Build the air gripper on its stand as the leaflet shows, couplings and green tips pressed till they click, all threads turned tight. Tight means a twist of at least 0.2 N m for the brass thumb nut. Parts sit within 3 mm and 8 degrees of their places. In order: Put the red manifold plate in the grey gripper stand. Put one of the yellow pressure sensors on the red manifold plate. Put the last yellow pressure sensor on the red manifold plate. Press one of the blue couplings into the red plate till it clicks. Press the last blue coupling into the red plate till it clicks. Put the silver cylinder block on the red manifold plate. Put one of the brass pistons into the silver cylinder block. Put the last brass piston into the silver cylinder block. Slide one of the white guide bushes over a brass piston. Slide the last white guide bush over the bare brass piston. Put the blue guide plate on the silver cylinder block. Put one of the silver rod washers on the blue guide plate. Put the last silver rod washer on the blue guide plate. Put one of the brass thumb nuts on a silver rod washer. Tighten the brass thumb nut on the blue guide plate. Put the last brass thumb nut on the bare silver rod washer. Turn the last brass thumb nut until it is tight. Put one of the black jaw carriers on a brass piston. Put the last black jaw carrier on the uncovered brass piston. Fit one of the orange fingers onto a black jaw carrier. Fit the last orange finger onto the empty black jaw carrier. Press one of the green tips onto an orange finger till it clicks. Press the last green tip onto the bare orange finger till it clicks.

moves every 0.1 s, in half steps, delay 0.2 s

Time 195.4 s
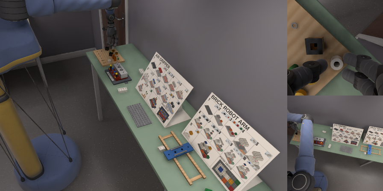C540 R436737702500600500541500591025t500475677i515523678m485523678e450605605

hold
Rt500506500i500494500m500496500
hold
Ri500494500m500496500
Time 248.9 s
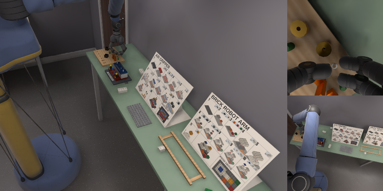C540 R451738670500600499597499475009t500483659i515515660m485515660e465578589

R496514499e511542486
R498512499e512548484
R498516499
R497520500
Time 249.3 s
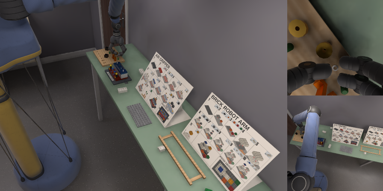C540 R450741669500600500597500475009t500483659i515515660m485515660e467585587

R496512502
hold
Rm500501500
hold
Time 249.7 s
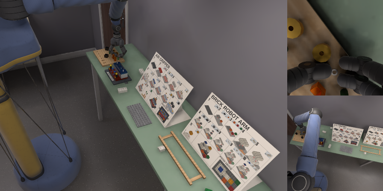C540 R450744670500600500597500475009t500483658i515515660m485514660e466587587

hold
R497498498
R497496498
R497496498
hold
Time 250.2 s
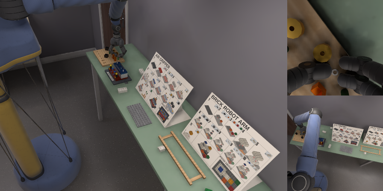C540 R450744669500600500597500475009t500483659i515515660m485515660e466587587

R498498499
R498500499
hold
R497500500
hold
hold
Rt500505500i500495500m500495500
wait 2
R496500499t500504500i500495500m500495500
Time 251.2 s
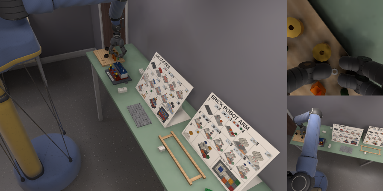C540 R451744669500600500597500475005t500486658i515513660m485513660e467587587

Rt500503500m500496500
Rt500501500i500500501m500500501
Rt500501499i500499499m500499499
Rt500502499i500498499m500498499
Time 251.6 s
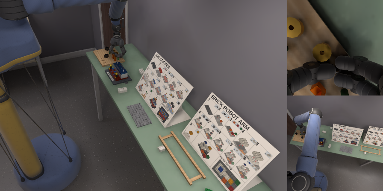C540 R450744669500600500597500475000t500490658i515508660m485508660e467587587

R497498500
R497492500
R497486500
R497478500i500499500
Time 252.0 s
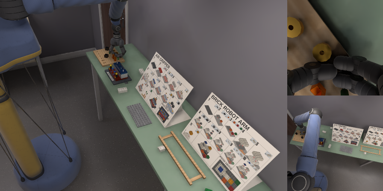C540 R450744669500600500597500475000t500492657i515507659m485507659e467587587

R498480499
R498488499
Rm500499500
hold
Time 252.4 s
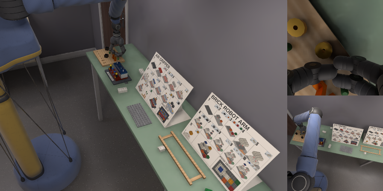C540 R450741669500600500597500475000t500492658i515506659m485507659e467585586

hold
hold
R497486500
R497476500t500498500i500502500m500502500
R497480500t500493501i500508501m500508501
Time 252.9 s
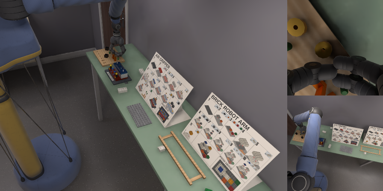C540 R450740669500600500597500475000t500492658i515506659m485506659e467584586

Rt500489502i500512501m500512501
Rt500490501
Rt500494500
hold
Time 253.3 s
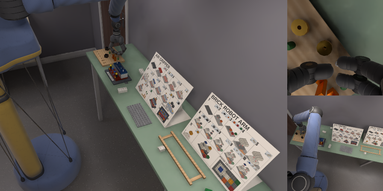C540 R450738669500600500597500475011t500482659i515516660m485516660e467582586

Rt500503500i500499500m500499500
R499496492t500504499
R503496480t500505499i500497499m500497499
R505498481498500499500t500501500i500499500m500499500
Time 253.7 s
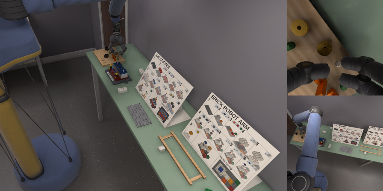C540 R451738669500600500597500475013t500482659i515517660m485517660e468582585

R502498491t500501499i500498499m500498499
Rt500499500i500499500m500499500
Rt500501499i500498499m500498499
Rt500499501i500500501m500500501
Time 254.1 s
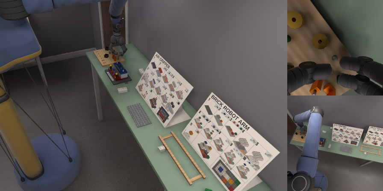C540 R452738666500600499597500475009t500484658i515515660m485516660e469582584

R497502500
R496510499i500500501m500500501
R496514499
R497512500
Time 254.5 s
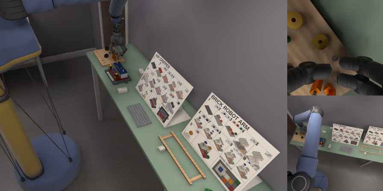C540 R451739666500600499597500475010t500484658i515515660m485515660e469583584

R497514500
R496520499
R497516498
R498504499
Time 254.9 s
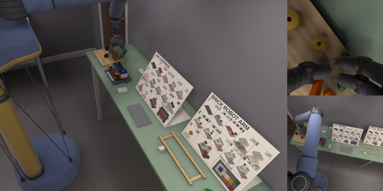C540 R451743666500600499597500475009t500484658i515515660m485515660e468586585

hold
hold
Rt500505500i500495500m500495500
hold
Ri500495500m500495500
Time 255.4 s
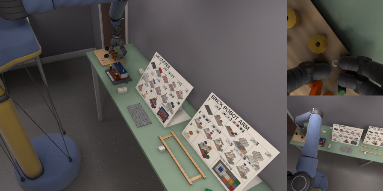C540 R451744666500600499597500475008t500484658i515514660m485514660e468586585

Rt500499500i500499500m500495500
R497500500t500501499i500498499m500500499
Rt500503498i500497498m500499499
Rt500503498
R497496500t500504498
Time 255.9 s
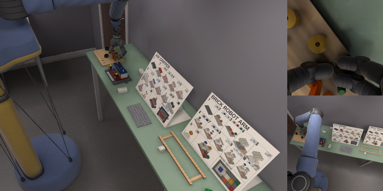C540 R451744666500600499597500475002t500486659i515512660m485509659e468586585

R497490500
R497482500
R497478500
R497484500
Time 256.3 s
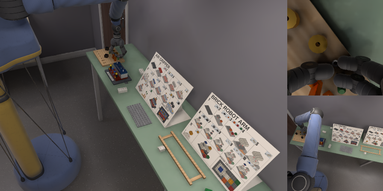C540 R451742666500600499597500475002t500487658i515513661m485509659e468585585

R496492499
hold
hold
R498484499500508500500
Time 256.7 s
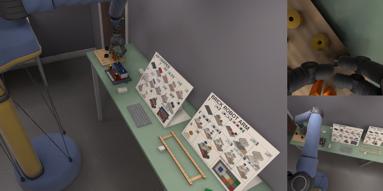C540 R451740666500600499597500475002t500487658i515513661m485509659e468584584

R499468492500520500500
R503454477502542501500
R507450459502564501500t500502499i500495498
R511452440500578500500
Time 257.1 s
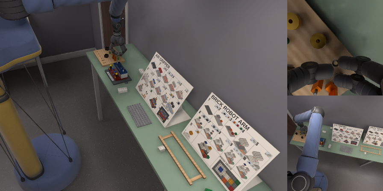C540 R452735664500600500591500459002t500487658i515513661m485509659e472582579

R514456427499588502500
R515464423499590502500
R515470420497590500500
R514474417496590502500
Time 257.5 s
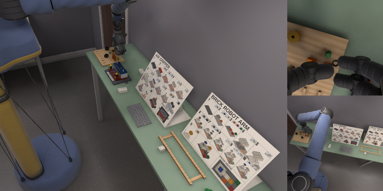C540 R455725649499600501549501413002t500487659i515513661m485509659e481582560

R514478417498592503500e529508408
R516480416499590502500e525504410
R517482414497592500500e522512408
R516486416496590502500e517518407
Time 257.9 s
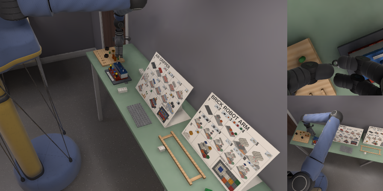C540 R459721630499600501481500402002t500487659i515513661m485509659e488583539

R517490414496592502500e514518404
R516490416496590502500e510512409
R514496414496590502500e507514407
R515498423497588500500e504514411
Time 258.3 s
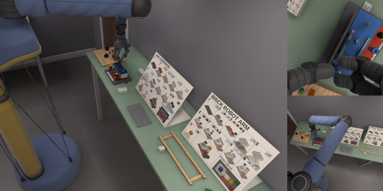C540 R463719611497600500423498437002t500487659i515513661m485509659e491586518

R513502434497580500500
R507510452496560502500
R503514470497538500500
R500508487500520500500
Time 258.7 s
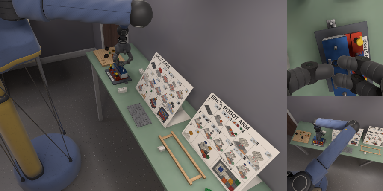C540 R466720596497600500401497490002t500487659i515513661m485509659e492589502

R498500499500506500500
hold
hold
R498506499498498499500
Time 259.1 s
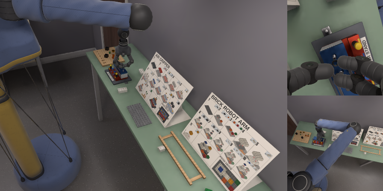C540 R467721595497600500400497499002t500487659i515513661m485509659e492591500

R498514499i500494497
R499516502500500497500
R497512500
R496510499
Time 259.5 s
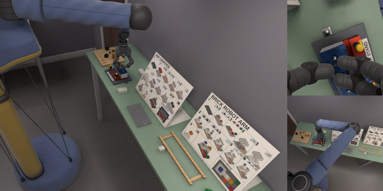C540 R467724595498600499400498498002t500486659i515512661m485509659e491592501

R497506500
R497502500
hold
hold
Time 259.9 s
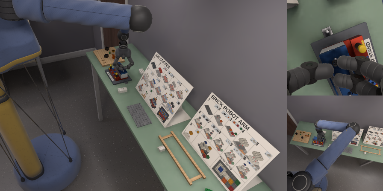C540 R467726595498600499400498498002t500486659i515512661m485509659e491593501

hold
Rt500501500i500497499
Rt500501500i500499500
Rt500498500i500502500m500502500
Rt500497500i500503500m500503500
Rt500495500i500505500m500505500
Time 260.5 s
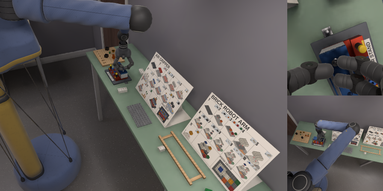C540 R467726595498600499400498498002t500486659i515512661m485509659e491593501

Rt500493500i500508500m500510501
Ri500506499
hold
Rm500503500
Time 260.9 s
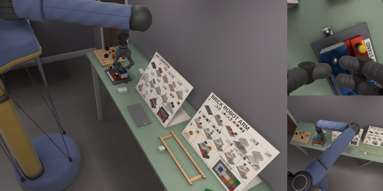C540 R467726595498600499400498498014t500480659i515518661m485515660e491593501

hold
Rm500501500
hold
R497488500
R497472500e501484496
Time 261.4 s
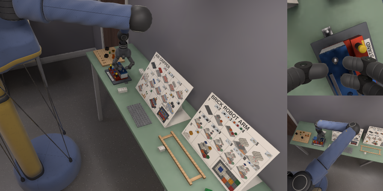C540 R467726595498600499400498498020t500478659i515521660m485520660e491593501

R497456500e501474496
R497450500
R496460499
R496480499
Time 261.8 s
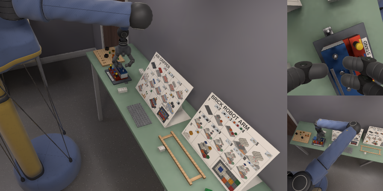C540 R467718595498600500400498498020t500478659i515521660m485520660e492588500

hold
R499498502
hold
hold
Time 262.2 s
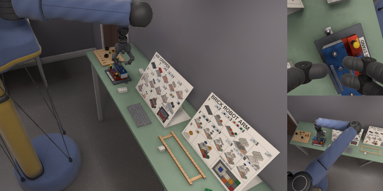C540 R467716595498600499400498498020t500478659i515521660m485520660e492588500

hold
Rt500492507i500508507m500509507
Rt500471518i500530518m500530518
Rt500448520i500548520m500548520
Rt500445512i500556512m500555512
Rt500457500i500539502m500539502
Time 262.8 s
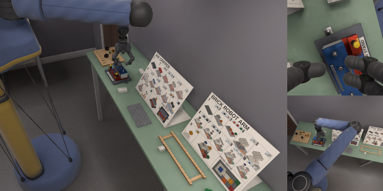C540 R467716595498600499400498498053t500462672i515537673m485537673e492587500

Rt500476496i500522498m500522498
Ri500511497m500512497
hold
R497496500t500504500i500498499m500498499
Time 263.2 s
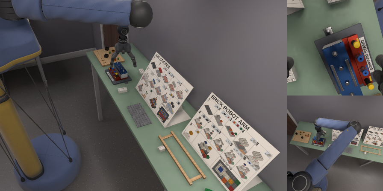C540 R467716595498600499400498498152t500410677i515585680m485585680e492587500

R496492505t500512500i500489500m500489500
R494486511t500512500i500488500m500489500
R491486521t500511499i500489499m500490499
R489490530500498500500t500508499i500490499m500490499
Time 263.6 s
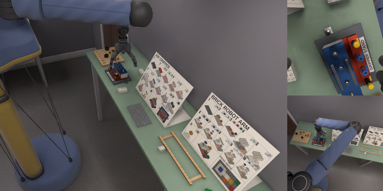C540 R467715595498600499400498498143t500416677i515581679m485581679e492587500

R489494537t500507500i500489500m500489500
R488496541t500506500i500488500m500488500
R484500549t500506500i500487500m500488500
R485500552498498499500t500507500i500488500m500488500
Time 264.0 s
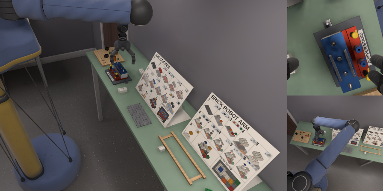C540 R465714602498600499400498498120t500426677i515568678m485569678e492587508

R484502553t500508500i500488500m500488500
R485502554501498498500t500509500i500488500m500488500
R485504554t500509500i500488500m500488500
R485504554t500509500i500488500m500488500
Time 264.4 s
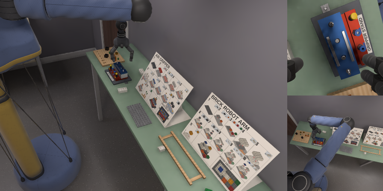C540 R463715614498600498400498497097t500435677i515554678m485555678e491589521

R484504553501498498500t500510500i500488500m500488500
R484504553t500510500i500488500m500488500e492504552
R484506553t500511500i500488500m500488500
R485504554500498500500t500512500i500488500m500488500
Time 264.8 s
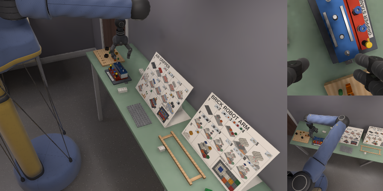C540 R460716626499600499400498495072t500446677i515540678m485541678e489590533

R486504553t500512500i500494500m500489500
R485510552t500512500i500495500m500495500
R485508552501498498500t500512500i500496500m500496500
R485506552t500512500
